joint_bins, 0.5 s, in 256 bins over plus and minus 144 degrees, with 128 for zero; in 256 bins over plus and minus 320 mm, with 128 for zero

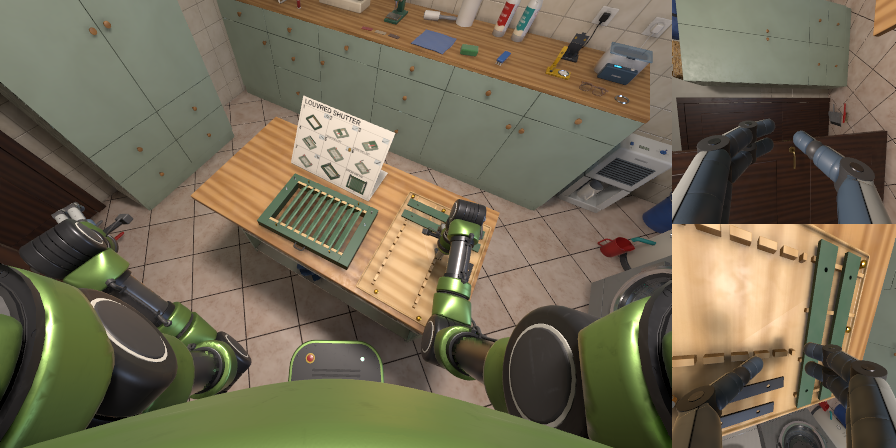R joints 18 6 92 0 -113 0, 507 -364 93, 40 -14 -91, 86 -28 42, 44, tips 0 -31 145, 12 29 146, -12 30 147. L joints 51 0 141 0 -105 -4, 391 589 422, 64 72 -26, -20 -17 -96, 20, tips 0 19 146, 12 -18 147, -12 -18 147. Torso joints 762. Base. Camera 99 1 931, 49 1 -87, 2 -100 0

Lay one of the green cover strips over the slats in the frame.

122 142 107 103 130 92 89 128 128 128 128 128 128 128 128 128 128 128 128 128 128 128 40 128 128 128 128 128 128 128 128 128 128 128 128 128
